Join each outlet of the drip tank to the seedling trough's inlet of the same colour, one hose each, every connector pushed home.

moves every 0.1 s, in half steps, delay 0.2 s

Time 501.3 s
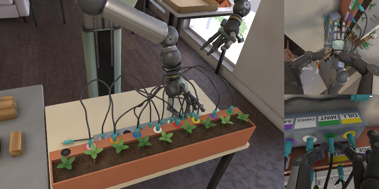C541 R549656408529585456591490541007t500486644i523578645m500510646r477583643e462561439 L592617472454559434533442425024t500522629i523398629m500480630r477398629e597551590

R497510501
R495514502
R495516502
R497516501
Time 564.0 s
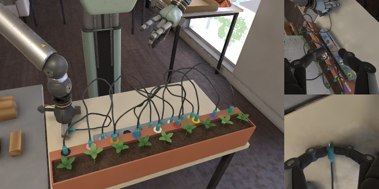C541 R436678400499600501492499600009t500484628i523599632m500510629r477600632e383562426 L516597442448576460534561572027t500523645i523397629m500478646r477401632e602545527

Ri500494505m500489495r500494505 Lr500496496
hold
Ri500494505r500492506
Ri500492505m500489494r500491506
Lr500496496
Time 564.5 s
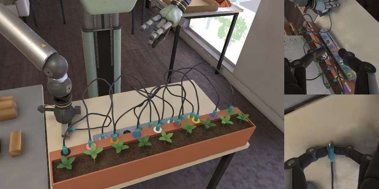C541 R436678400499600502492498600008t500485628i523597634m500511630r477598633e384562425 L516597442448576460534561572027t500523645i523397629m500478646r477402633e602545527

hold
Rt500510495m500485490
R499500497t500515491i500497503m500477483r500493504 L494500500501498503500
R496494499t500517489i500496503m500474480 L489500500504494508500r500496496
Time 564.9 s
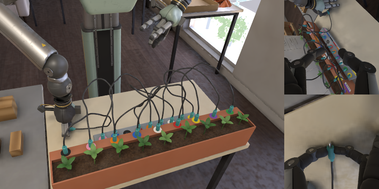C541 R436677400499600503492497600008t500485628i523594637m500511630r477595635e384562425 L516597442448576460534561572027t500523645i523397629m500478646r477402633e602545527

R492482510t500517489r500493504 L482500502505490515500
R489470526m500474480r500493504 L475500504506486519500
R485458542494498498500i500498502r500494504 L468500506507482524500
R484452545491496497500i500498501r500494503 L466502505508478526500r500496496
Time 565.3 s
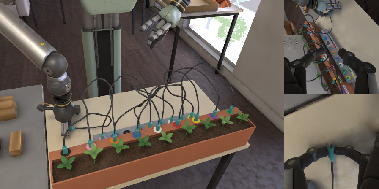C541 R436676401499600502492498600007t500486628i523591639m500510630r477590638e382561426 L514597441446574460527561575027t500523645i523397629m500478646r477402633e602547527

R488454540483490494500i500499501r500494503 L465502504509478529500
R495460532475484491500r500494503 L465502504509478529500
R503464522468480489500 L465504503509478529500
R508466513462478487500 L465504503509480529500
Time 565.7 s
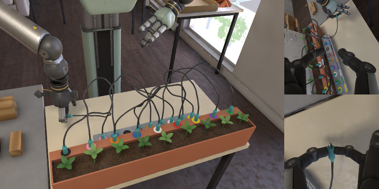C541 R433667409502600494488506599007t500486628i523586642m500510630r477582642e371556430 L507597442439565455504559581027t500523645i523397629m500478646r477403634e603552528

R509466512461476484500 L465504504511480529500r500496496
R509468512461474484500 L465502504512478527500
R508468513459474483500 L465502504510478527500
R508468513459476483500 L465502504509478529500e496526494
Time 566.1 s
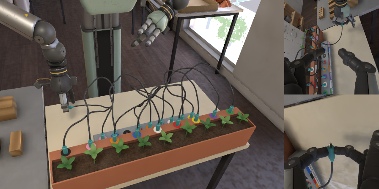C541 R434659412514594470474533591007t500486628i523587641m500510630r477579644e358556438 L499598442433555449478551583027t500523645i523397629m500478646r477403634e603558529

R508470513461476484500e426532584 L465504504509480529500r500496497e494526494
R511472512465476485500e437534584 L466504505508480526500
R513472511465478485500e457530568 L469502504508480524500
R518470510463478485500 L469502504508480524500r500496496
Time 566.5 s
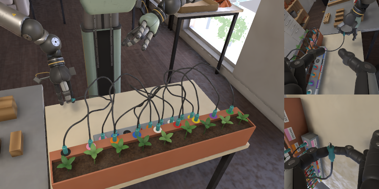C541 R437652414533579448465561571006t500486628i523587641m500510630r477578645e342561453 L491599442432545442455537581027t500523645i523397629m500478646r477403634e602563527

R527468514460476482500 L467504503508480526500
R535466515460474482500 L465504503509480529500r500496497
R539464516457474483500 L464504500509480529500
R541464517457476483500 L465506498508480526500
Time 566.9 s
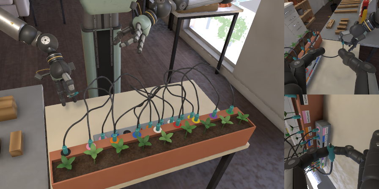C541 R442644417552556435463583542006t500486628i523587641m500510630r477578645e336568463 L483600442434535433436520574027t500523645i523397629m500478646r477401632e599574523

R539462516459476483500 L467512492505484521500
R540456514461476484500 L469516485505486517500
R537442509467480486500 L468520476505488515500
R532428499474484489500 L470522470502492511500e466540469
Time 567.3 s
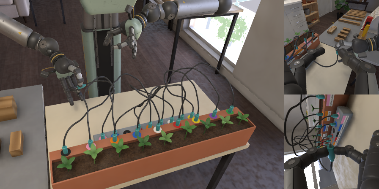C541 R449637419567532433467594512006t500486628i523587641m500510630r477578645e338573461 L476601440437528427425505566027t500523645i523397629m500478646r477397629e595583519

R529418495480488491500 L474522472501494509500
R525414494483490494500 L479520476502494507500
R518432496489492496500 L486514485502496505500
R512454496492494497500 L491508490501498503500
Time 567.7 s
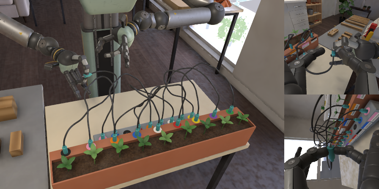C541 R456622419577513437475596489006t500486628i523587641m500510630r477578645e338573460 L470606434440524424421496561027t500523645i523397629m500478646r477397629e588592512

R509476499 L495504496499498502500
R504490501
hold
hold
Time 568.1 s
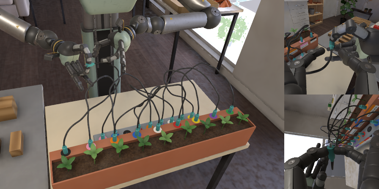C541 R459611418580507440478596482006t500486628i523587641m500510630r477578645e337570462 L467609431441524423420493559027t500523645i523397629m500478646r477397629e585596510

hold
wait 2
L503498503
R503498503
hold
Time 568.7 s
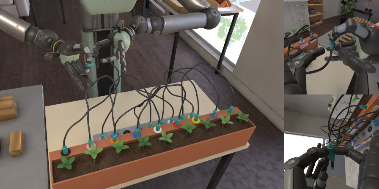C541 R459611418580507440478596482007t500486628i523587641m500510630r477578645e337569462 L468609431441523422419493559027t500523645i523397629m500478646r477397629e585596510

hold
hold
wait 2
L492502493
L485506482497500501500
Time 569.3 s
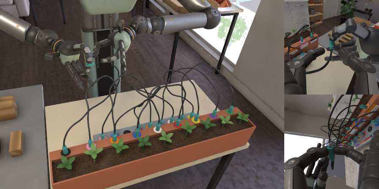C541 R459611418580507440478596482007t500486628i523587641m500510630r477578645e337570462 L468609431441523422419493559027t500523645i523397629m500478646r477397629e585596511

L479508476
L479508476499498502500
L486506480499498502500
L491504488e490500486
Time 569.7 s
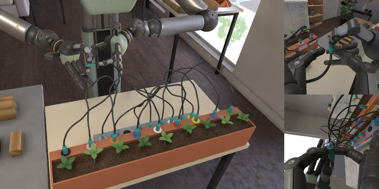C541 R459611418580507440478596482007t500486628i523587641m500510630r477578645e337570462 L464611425441522422419493559027t500523645i523397629m500478646r477397629e580599506

L495500496
hold
hold
hold
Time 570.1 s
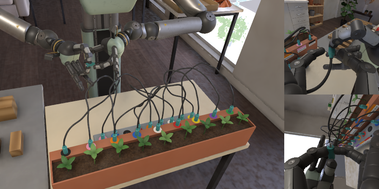C541 R460611418580507440478596482007t500486628i523587641m500510630r477578645e337570462 L462611423442522422419492558027t500523645i523397629m500478646r477397629e579599505

hold
Lt500497500m500503500
L503500503t500496500m500504500
Lt500496500
Lt500496500m500504500
Lt500496500m500504500
Lt500496500m500504500
Lt500496500m500504500
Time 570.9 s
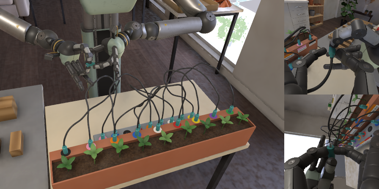C541 R459611418580507440478596482007t500486628i523587641m500510630r477578645e337570462 L462612423442522422419493558018t500519645i523397629m500483646r477397629e579599505

Lt500496500m500504500
Lt500501500m500504500
Lt500499500m500501500r500501501
Lt500493497i500503503m500510496r500503503
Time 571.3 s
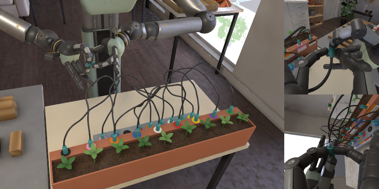C541 R459611418580507440478596482007t500486628i523587641m500510630r477578645e337570462 L462612424442522422419493558011t500516645i523397629m500487647r477397629e579599505

Lt500486494i500506505m500519491r500506505
Lt500483493i500506505m500523488r500506505
Li500506505m500522489r500506505
Li500506505r500506505
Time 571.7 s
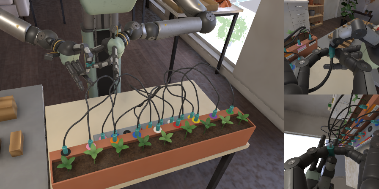C541 R460611418580507440478596482007t500486628i523587641m500510630r477578645e337570462 L462612423442522422419493558008t500515644i523400632m500488646r477401632e579599505

L501498503i500506505r500506505
Li500507505r500507505
hold
Rt500516491r500499501
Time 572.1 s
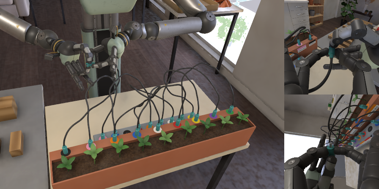C541 R460611418580507440478596482007t500486628i523587641m500510630r477578645e337570462 L462612423442522422419493558008t500514644i523407637m500488646r477407637e579599505

Rt500508496i500501500m500486492 Lt500477488i500502501m500533480r500502501
Rt500500499m500499500r500500499 Lt500472484i500503502m500540473r500502501
Rt500499500m500499500r500500499 Li500503502m500540472r500503501
Rm500500499 Lt500472484i500504502r500504502
Rt500500499i500499501m500500499r500501500 Li500502501r500504502
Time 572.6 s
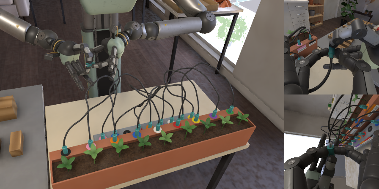C541 R460611418580507440478596482008t500485628i523587641m500511631r477578645e337570462 L462612423442522422419493558007t500513644i523412640m500488646r477412641e579599505

Rt500499499i500498502m500501499 Lr500505503
Rt500495499i500501499m500505499r500503499 Li500502501r500505502
Rt500492500i500508494m500509499r500511494
Rt500492501i500513491m500508500r500514492
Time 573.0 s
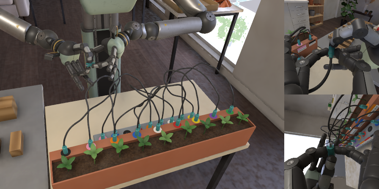C541 R459611418580507440478596482011t500484628i523587641m500513630r477579644e337570462 L462612423442522422419493558007t500513644i523415642m500488646r477417643e579599505

Rt500497501m500504501r500514492 Li500502501r500502501
Rt500500501i500509493r500511492
Rr500509493
Ri500504497r500508494
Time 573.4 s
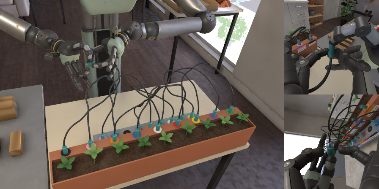C541 R459611418580507440478596482026t500477628i523597634m500520630r477591638e337570462 L462612423442522422419493558007t500513644i523417643m500488646r477421644e579599505

Rr500505497
R499498504r500503498
Ri500502498
R492498504
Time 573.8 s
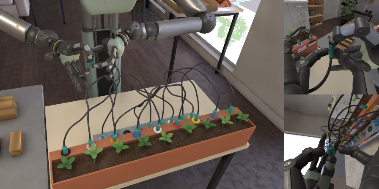C541 R459611418580507440478596482025t500478629i523601630m500520631r477602630e337570462 L462612423442522422419493558007t500513644i523418644m500488646r477422645e579599505

R482494504
R464496500 L502498505
R447498494 L504498508
R430506488 L506500508499502497500
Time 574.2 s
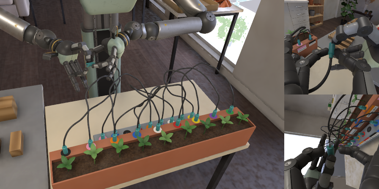C541 R456610418580507440478596482025t500478629i523601631m500520631r477602629e333567467 L462612423442522422419493558007t500513644i523418644m500488646r477422645e579599505

R416516481 L509500510496506492500
R407522474501500498500 L512498508493512483500
R404524471 L513496505492520476500
R416520473506504500500e487480544 L513494500490524469500
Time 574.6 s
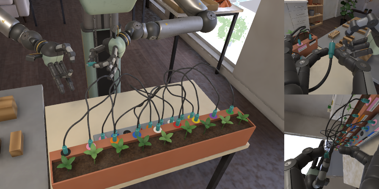C541 R442612415580507440478596482025t500478629i523601631m500520631r477602629e328561476 L463612425441523423420496560007t500513644i523418644m500488646r477422645e580598506

R436514477515510499500e486486540 L511492498488528462500
R463506485527514497500 L514490496487530459500
R486500491535518496500 L516490497487530459500
R502498494542522496500 L513492498486530461500e504430476
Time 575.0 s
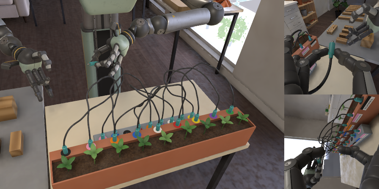C541 R424617409578510438478597489025t500478629i523601631m500520631r477602629e325556486 L465611425434531431433517572007t500513644i523418644m500488646r477422645e585586503

R506494494546524495500 L511490498486530461500e497424471
R506494494547524493500 L511490498487530459500e493430472
R506494494546522495500 L511490498487530459500e487432472
R506494494544522494500 L510490497487530459500e485436471
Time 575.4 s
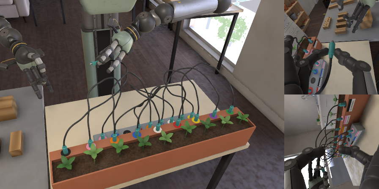C541 R423617406569527433483596522024t500478629i523601631m500520631r477602629e324553491 L468610424432545443459542581007t500513644i523418644m500488646r477422645e586570498

R506494494544524494500 L511490498487530459500e478438471
R509494493546524495500e502494482 L511488498487530459500e473436474
R507496492546522495500 L511492498486530461500e471438475
R503498492535518497500 L507494498491522471500
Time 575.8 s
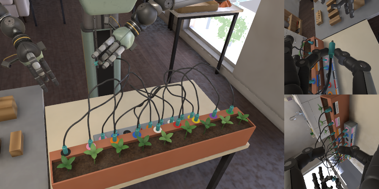C541 R424617404558550436496581559024t500478629i523601631m500520631r477602629e324552490 L471608423437562454498558581007t500513644i523418644m500488646r477422645e582553491

R501496498515508499500 L502494501496508488500
hold
L502498505500500500500
hold
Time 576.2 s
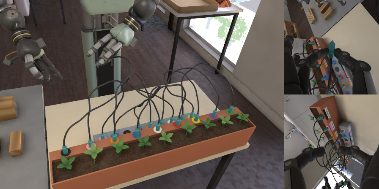C541 R425617403553561441504567574024t500478629i523601631m500520631r477602629e325554486 L472607422443570458519561577007t500513644i523418644m500488646r477422645e579547489

L501498503
R502500501502500501500
R503498499513508498500 L503500503496510488500
R504496495531516496500 L507502505491522471500
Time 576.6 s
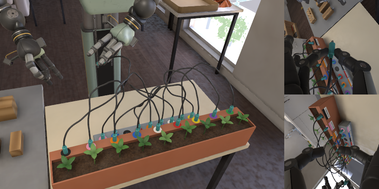C541 R425617403553561442504567574024t500478629i523601631m500520631r477602629e325554486 L472607422443570458519561577007t500513644i523418644m500488646r477422645e579547489

R505496491542522494500 L508508507490530463500
R506496489547524493500 L509518510492532461500
R506496489546524495500 L510524514493532459500
R506494489546524495500 L511528517493532459500
